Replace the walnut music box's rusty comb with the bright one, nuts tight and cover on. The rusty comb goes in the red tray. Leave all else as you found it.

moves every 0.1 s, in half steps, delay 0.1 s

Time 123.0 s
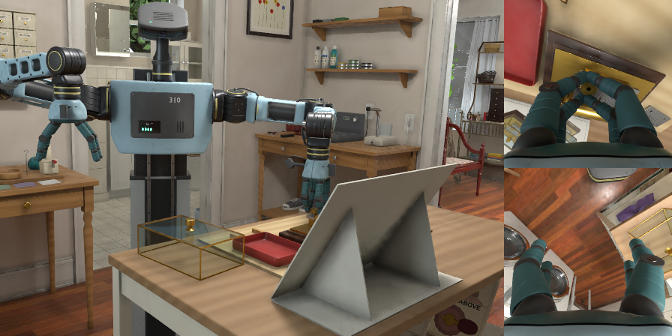C510 R397546546500600500599500515112t519434631i519566631m481566631r481434631e333504587 L550581573500600500545500589000t519504630i519494630m481492632r481500627e559525649

L500498502500602500500t500509502
L500498502500628500500r500512503e501492496
L498498502500638500500r500505501
L498498502500642500500r500502500
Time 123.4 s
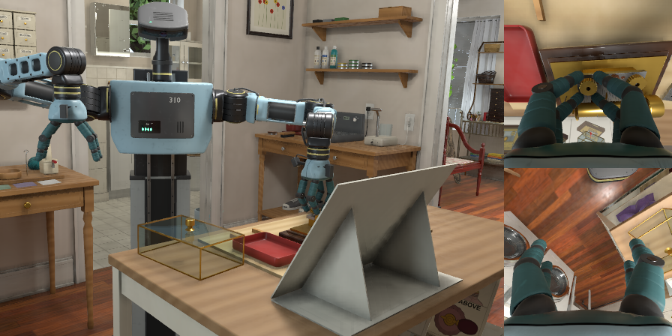C510 R397546546500600500599500515112t519434631i519566631m481566631r481434631e333504587 L551581573500600500581500558013t519515631i519486631m481486631r481514631e559524649

L498498502500644500500
L498498502500644500500r500499500
L498498502500644500500
L498498500500644500500
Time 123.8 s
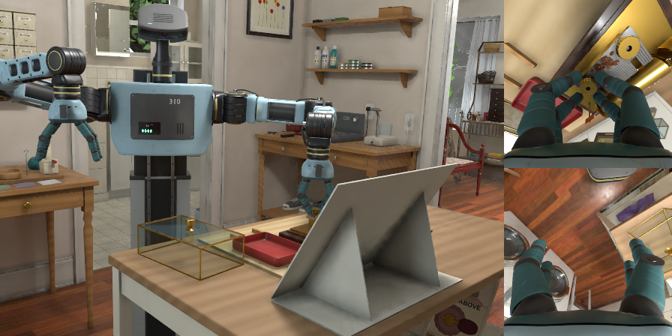C510 R397546546500600500599500515112t519434631i519566631m481566631r481434631e333505587 L551581573500600500596500474015t519516631i519485631m481485631r481516631e559524649

L498498500500646500500
L498500502500646500500
L500500502500644500500
L500498502500644500500
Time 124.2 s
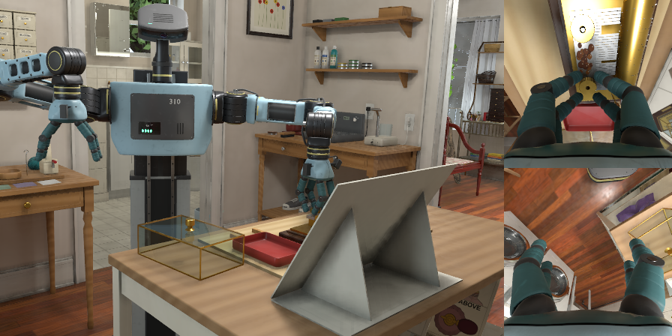C510 R397546546500600500599500515112t519434631i519566631m481566631r481434631e333505587 L550581573500600501548501412015t519516631i519485631m481485631r481515631e559524649

L500498502500644500500e500494498
L498498502498644500500
L498498502498644500500
L498498502500644500500
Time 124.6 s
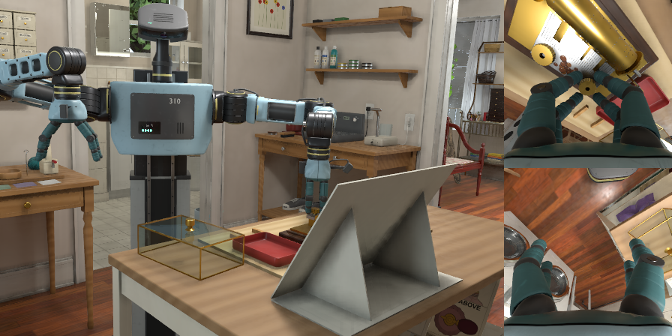C510 R397546546500600500599500515112t519434631i519566631m481566631r481434631e333505587 L551581573500600501480501402015t519516631i519485631m481485631r481515631e559524649

L498498502500646500500
L498498502500646500500
L498498502500646500500
L500500502500644500500
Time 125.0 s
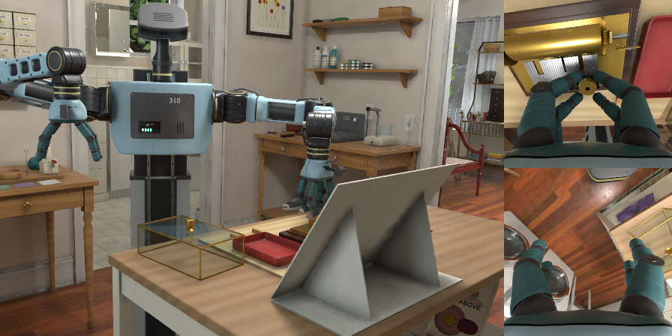C510 R397546546500600500599500515112t519434631i519566631m481566631r481434631e333505587 L551581573500600500411500455015t519516631i519485631m481485631r481515631e559524649

L500500502500644500500
L498500502500644500500e500498500
L498498502500644502500
L498498502500644502500
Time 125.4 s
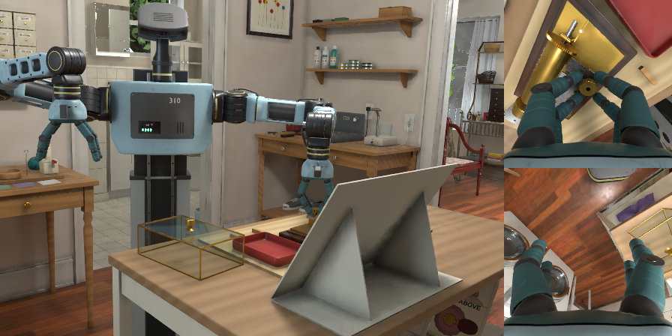C510 R397546546500600500599500515112t519434631i519566631m481566631r481434631e333505587 L551581573501600500405500533015t519516631i519485631m481485631r481515631e559524649

L498498502500644500500
L498498500500644500500
L498498500500638500500
L498498500500600500500
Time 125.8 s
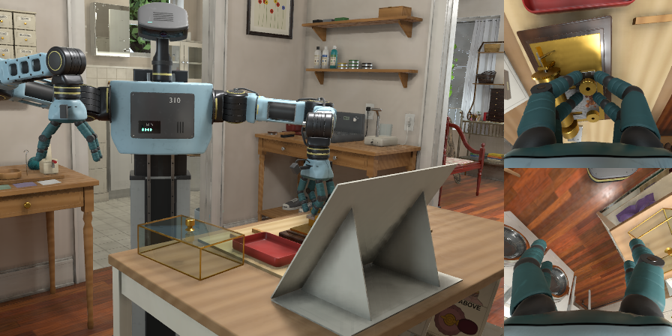C510 R397546546500600500599500515112t519434631i519566631m481566631r481434631e333504587 L551581573500600500449500586015t519516631i519485631m481485631r481515631e559524649

L500500502500558500500
hold
hold
L498498502
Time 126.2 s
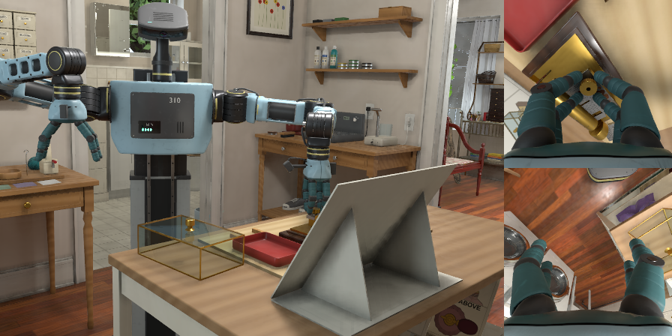C510 R397546546500600500599500515112t519434631i519566631m481566631r481434631e333504587 L551581573500600500491500600015t519516631i519485631m481485631r481515631e559524649

hold
Lt500495500i500505500m500505500r500495500
hold
Lt500495500i500505500m500505500r500495500
Lt500495500i500505500m500505500r500495500
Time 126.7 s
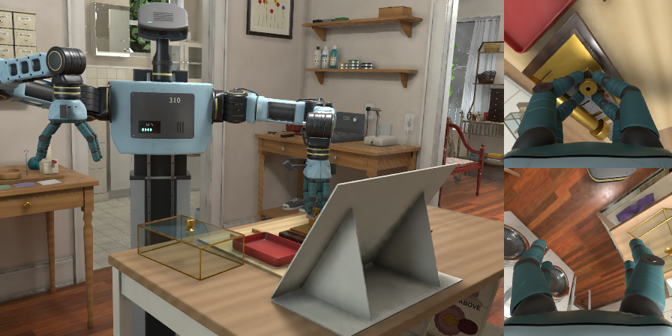C510 R397546546500600500599500515112t519434631i519566631m481566631r481434631e333504587 L551581573500600500491500600008t519512631i519488631m481488631r481512631e559524649

Lt500495500i500505500m500505500r500495500
Lt500495500i500505500m500505500r500495500
L498498502500498500500t500498499i500503499m500503499r500497499
L498498500500496500500t500494497i500508496m500508496r500492496
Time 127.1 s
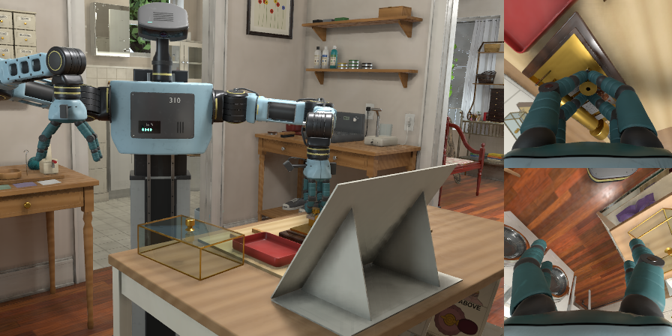C510 R397546546500600500599500515112t519434631i519566631m481566631r481434631e333504587 L551581573500600500491500600000t519507632i519493632m481493631r481507632e559524649

L498498500500490500500i500509496m500509496r500491496
L498498500500480500500
L498498502500454500500t500493497i500510495m500510495r500490495e502492498
L498498502500416500500t500492496i500512494m500512494r500488494
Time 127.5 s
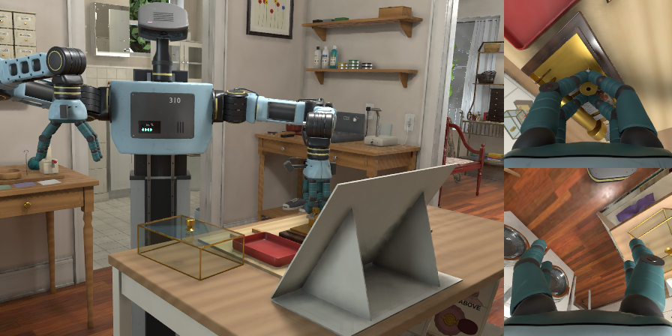C510 R397546546500600500599500515112t519434631i519566631m481566631r481434631e333505587 L551581573500600500480500598000t519506631i519494631m481494631r481506631e559524649

L498498502500384500500t500491496m500513494r500488494
L498498502500366500500i500513493m500514493r500487493
L498498502500358500500t500490495i500515492m500516492r500485492
L498498502500356498500t500489494i500517491m500517491r500483491
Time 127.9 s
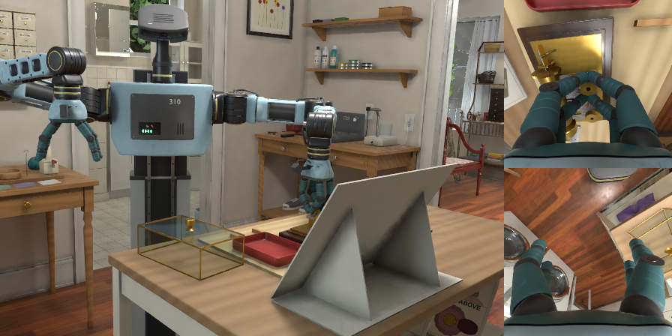C510 R397546546500600500599500515112t519434631i519566631m481566631r481434631e333505587 L551581573500600501423499564000t519506631i519495630m481494631r481505630e559524649

L498498502500354498500t500488494i500518490m500518490
L498498502500354498500
L498498500498354500500
L498498500498354500500
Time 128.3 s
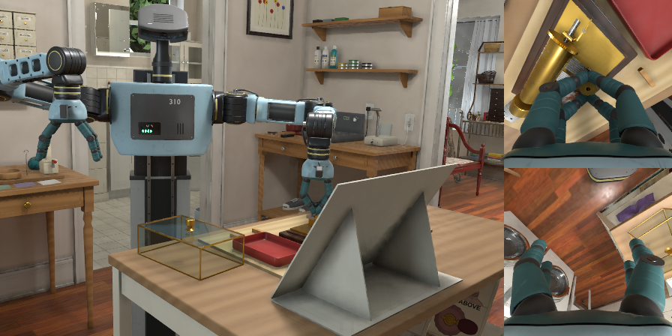C510 R397546546500600500599500515112t519434631i519566631m481566631r481434631e333505587 L551581573500600501400500499000t519505630i519495630m481494631r481505630e559524649

L498498500500354500500e499496496
L498498500500354500500
L498498500500354498500
L498498500500354498500
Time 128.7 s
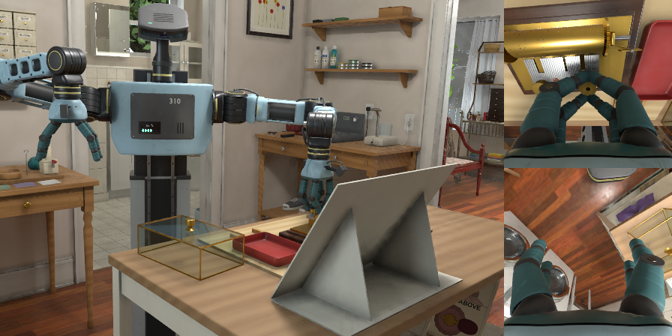C510 R397546547500600500599500515112t519434631i519566631m481566631r481434631e333505587 L551581573500600500439500421000t519505630i519495630m481494631r481505630e559524649

L498498500500354500500
L498498500500356500500
L498498500500356500500
L498498502500354500500
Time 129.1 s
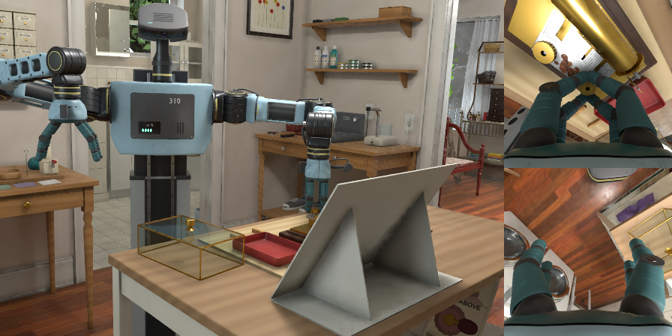C510 R397546546500600500599500515112t519434631i519566631m481566631r481434631e333505587 L551581573500600500505500400000t519505630i519495630m481494631r481505630e559524649

L498500502500354500500e500498498
L498500502500354500500
L498498502500354500500
L498498502500354500500
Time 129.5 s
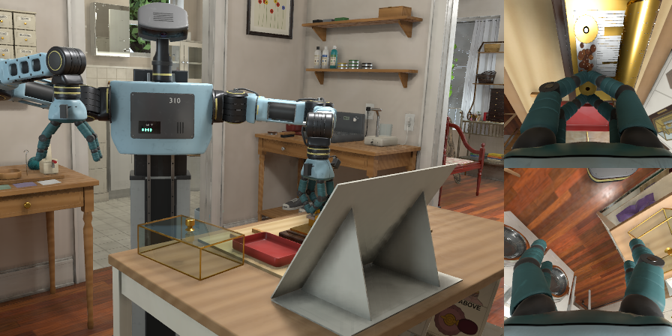C510 R397546546500600500599500515112t519434631i519566631m481566631r481434631e333505587 L551581573500600500575500434000t519505630i519495630m481494630r481505630e559524649

L498498502500354500500
L498498500500356500500
L498498500500356500500e499498496
L498500502500354500500
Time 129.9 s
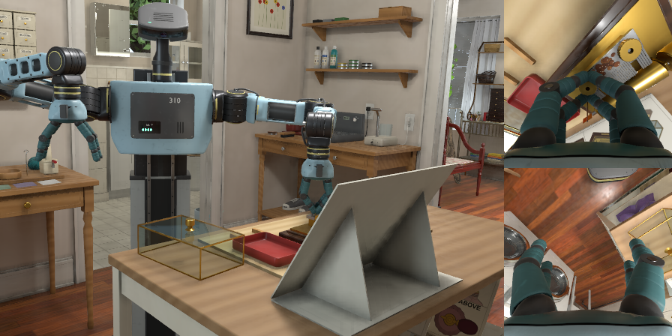C510 R397546546500600500599500515112t519434631i519566631m481566631r481434631e333505587 L551581573500600500600500509000t519505630i519495630m481494630r481505630e559525649

L498500502500354500500
L498498500500354500500
L498496500500378500500
L498490500500422500500
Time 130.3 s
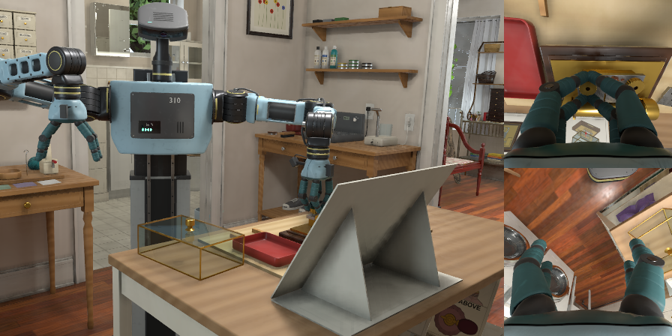C510 R397546546500600500599500515112t519434631i519566631m481566631r481434631e333505587 L551581573500600500556499583000t519505630i519495630m481494630r481505630e559525649

L498484502
L498476502
L498472502t499490495i500515492m500515492r500486492
L498470502t499492496i500512494m500512494r500488494
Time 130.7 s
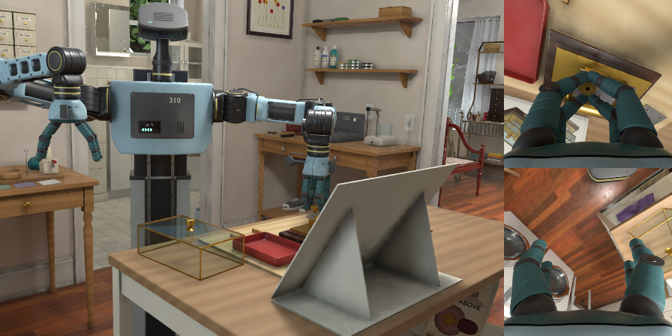C510 R397546546500600500599500515112t519434631i519566631m481566631r481434631e333505587 L551579573500600501542499591000t519505630i519495630m481494630r481505630e559524649

L500474502
hold
hold
hold
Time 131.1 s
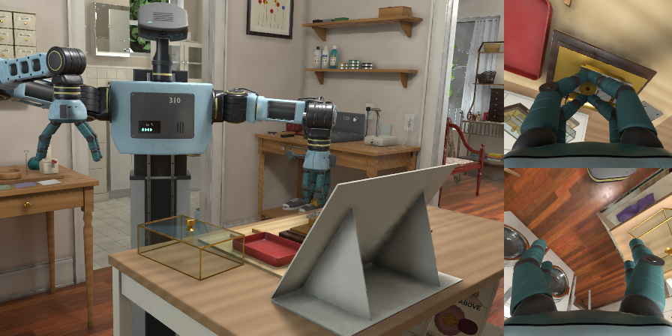C510 R397546546500600500599500515112t519434631i519566631m481566631r481434631e333504587 L551575573500600500542500591000t519505630i519494630m481494630r481505630e559523649

L498498502
hold
L496498503500502500500
L494498503500514500500
L489500506500534500500
L481500511500566500500
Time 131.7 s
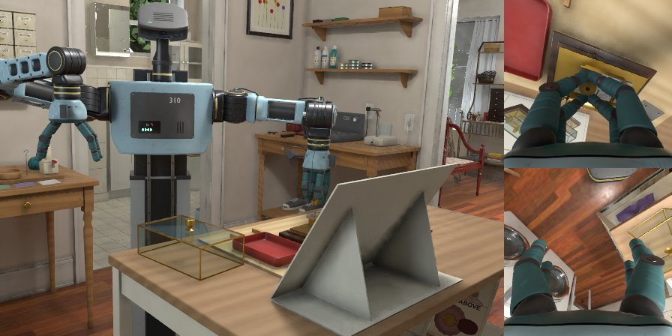C510 R397546546500600500599500515112t519434631i519566631m481566631r481434631e333505587 L550575573500600500546499589000t519505630i519494630m481494630r481505630e559523649

L472502514500596500500e503494508
L466502517500618500500t500491496i500514493m500514493r500486493
L462502518500630500500t500490495i500516492m500516492r500485492
L462502518500636502500t500488494i500518490m500518490r500483490
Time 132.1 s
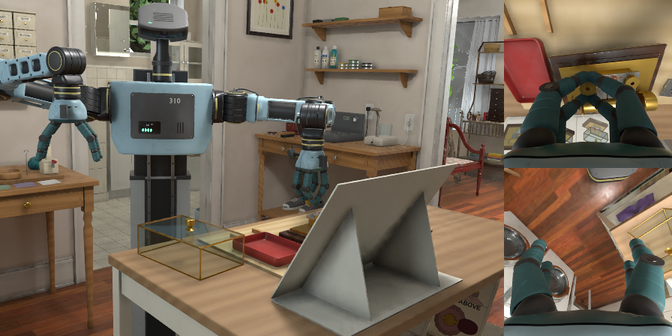C510 R397546546500600500599500515112t519434631i519566631m481566631r481434631e333505587 L546576575501600500584499555000t519505630i519494630m481494630r481505630e559523650

L462502518500638502500
L462502518500638502500
L462502518500636500500
L463502520500636500500
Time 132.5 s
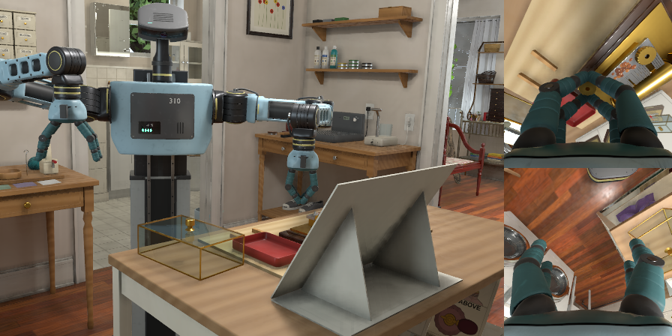C510 R397546546500600500599500515112t519434631i519566631m481566631r481434631e333505587 L540576578500600500596500473000t519505630i519494630m481494630r481505630e559523652

L463504520500636500500
L463504520500636500500
L462504518500636500500e502494500
L462504518500636500500
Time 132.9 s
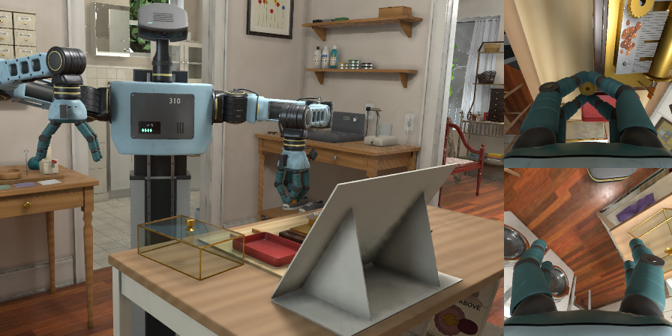C510 R397546546500600500599500515112t519434631i519566631m481566631r481434631e333505587 L535577580500600500559500420000t519505630i519494630m481494630r481505630e560524653

L462508518500636500500
L463528520500636500500
L465552520500630500500
L472582516500606500500
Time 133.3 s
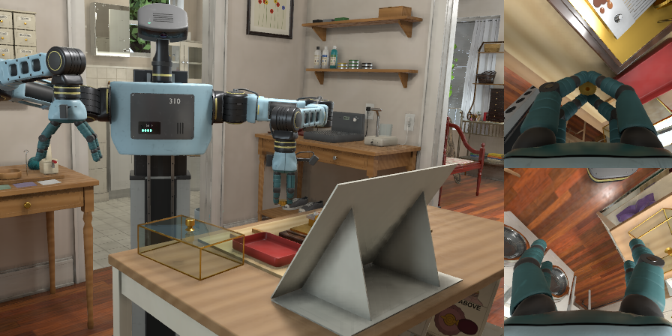C510 R397546546500600500599500515112t519434631i519566631m481566631r481434631e333505587 L529580583500600500488500401000t519505630i519494630m481494630r481505630e560523653

L479600511500576500500
L487594508500542500500
L493576505
L496552503
